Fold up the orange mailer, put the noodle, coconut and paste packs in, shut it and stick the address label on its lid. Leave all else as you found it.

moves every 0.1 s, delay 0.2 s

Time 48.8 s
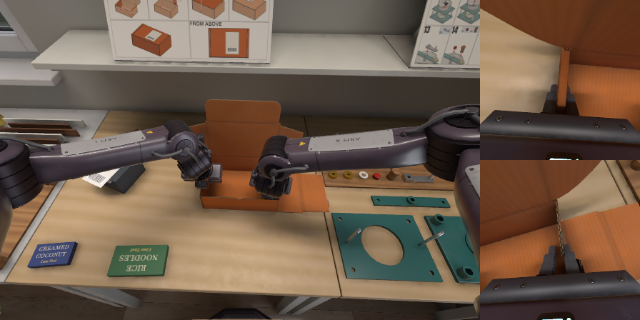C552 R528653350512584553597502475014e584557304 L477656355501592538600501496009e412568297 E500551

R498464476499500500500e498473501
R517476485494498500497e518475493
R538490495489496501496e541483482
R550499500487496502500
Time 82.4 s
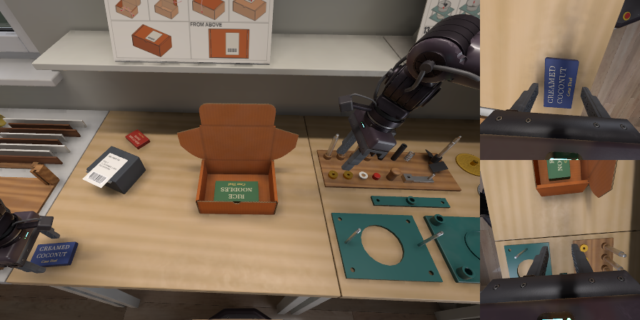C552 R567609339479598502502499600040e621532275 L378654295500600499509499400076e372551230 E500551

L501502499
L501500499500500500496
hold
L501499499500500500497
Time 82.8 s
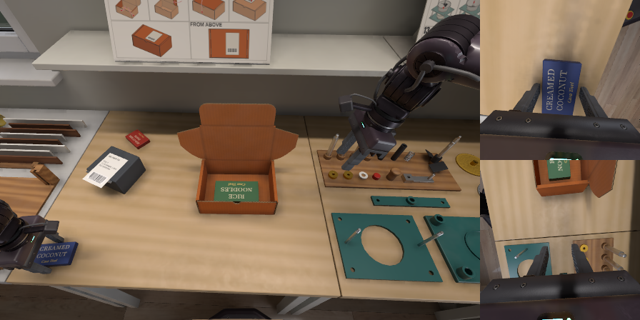C552 R567609339479598502502499600040e621532275 L378659295500600500509500400070e372551232 E500551

hold
L500499499500500500497
hold
L501499499500500501497
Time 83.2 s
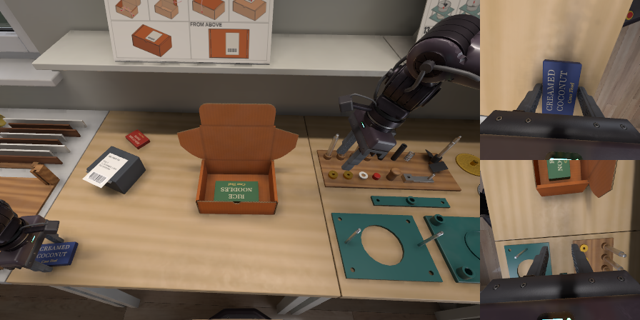C552 R567609339479598502502499600040e621532275 L378659295500600500509500400063e372551232 E500551

L501499499
L501499499501500500497
hold
L501498499500500500497
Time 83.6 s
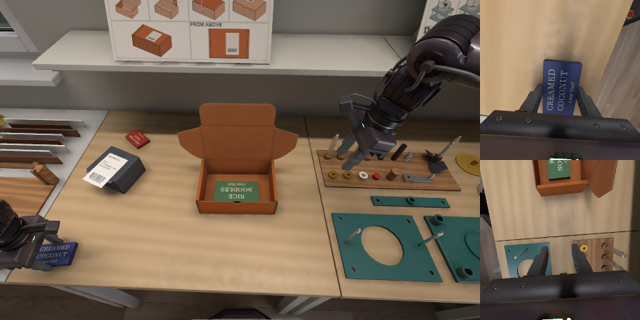C552 R567609339479598502502499600040e621532275 L378659295500600500509500400058e372551232 E500551

L501494499
L500488499500500500497
L500481499
L501476499
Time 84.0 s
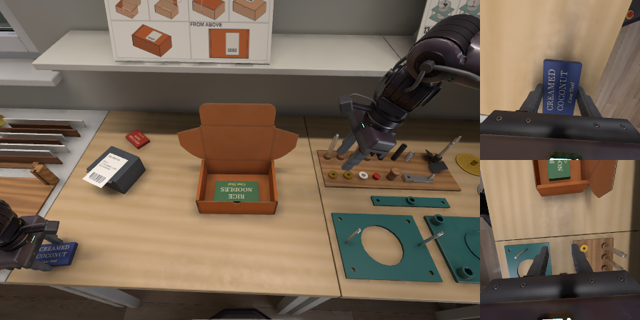C552 R567609339479598502502499600040e621532275 L378658295500600500509500400057e372551231 E500551

L501476500
L501480500
L501488499
hold
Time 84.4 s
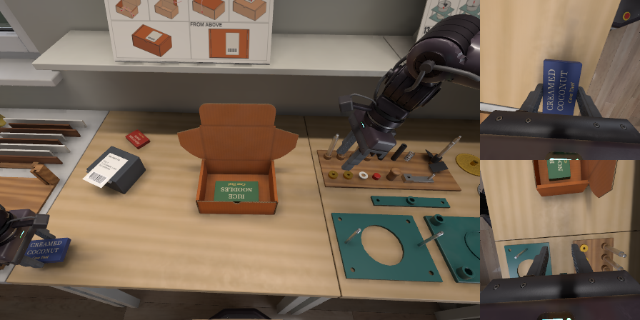C552 R567609339479598502502499600040e621532275 L378649295500600500509500400057e373551227 E500551

hold
hold
L507492503
L516485508
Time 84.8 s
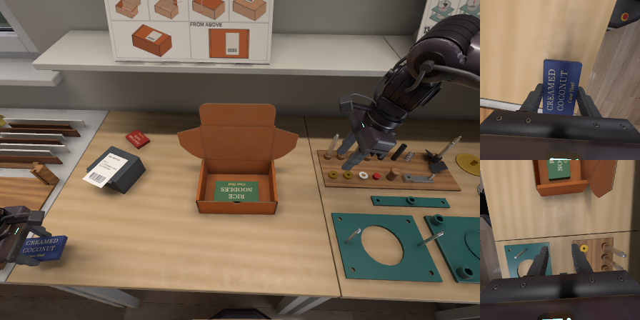C552 R567609339479598502502499600040e621532275 L378646295500600500509500400057e373551226 E500551

L528478514500501500500
L539476518500502500500
L547481520
L551488520500501500500
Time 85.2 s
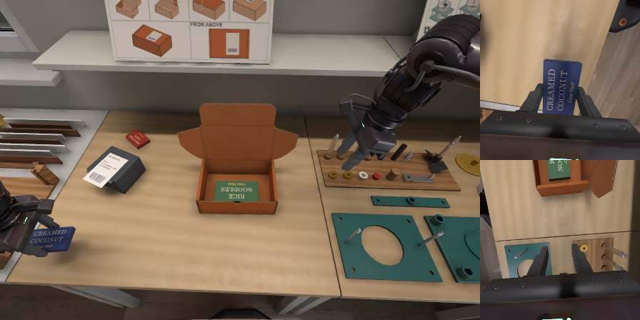C552 R567609339479598502502499600040e621532275 L387639300500600500508500400057e373550229 E500551

L553493519e505493544
Re498497502 L553496519500501500500e508491547
L553497518e512491549
L552496519500501500500e516494550
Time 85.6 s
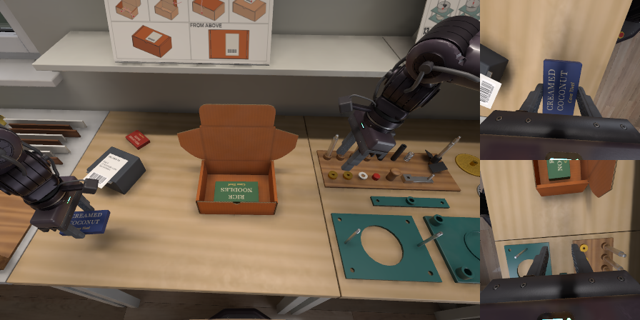C552 R567610339479598502502499600040e621533275 L409636309500600500506500400057e373549245 E500551

L554497519500502499500e523490552
L554498518e528485551
L552496519501501500500e533481549
L552496519e537485546
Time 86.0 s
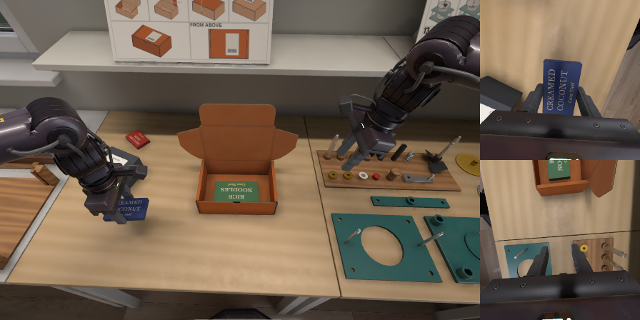C552 R567609338479598502502499600040e621532275 L432634318500600499504499400057e380545266 E500551

L552497518500501499500
L553497518500502499500e542491538
L553497519e548490536
L552497519e548494531
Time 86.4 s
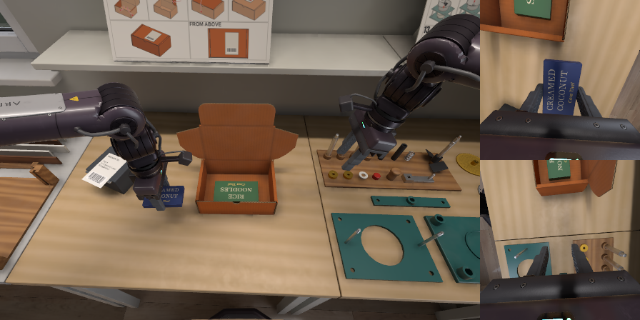C552 R567609338479598502502499600040e620532274 L455633326500600499503499400057e395538286 E500551

L552497518500501500500e547498526
L552497518500502500500
L551499518
L549503518501501499500
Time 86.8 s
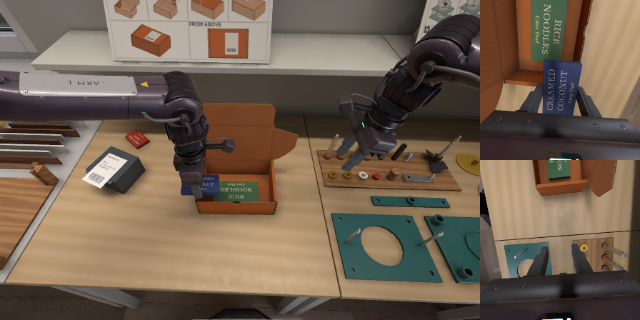C552 R567609338479598502502499600040e620532274 L478632335500600499501499400057e416535300 E500551

L541518515501501499500
L529533510
L515538505
L503534501
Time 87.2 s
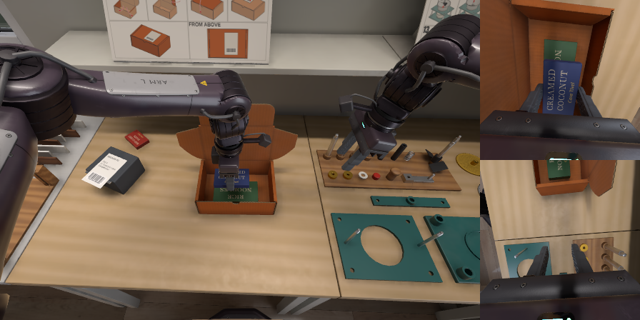C552 R567609338479598502502499600040e620532274 L498638342500600499499499400057e437539307 E500551

L498524499
L498514499
L499507499
L499504499
